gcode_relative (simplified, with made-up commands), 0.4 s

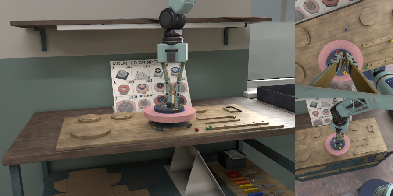R 613 363 119, 0 0 -100, -44 -90 0, 10. Base. Camera -510 732 381, 95 -22 -21, -23 -97 -3

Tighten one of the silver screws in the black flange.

G91 G1 X-1.2 Y-2.0 Z0.1 A0.3 B-0.1 C-11.5 S0.3
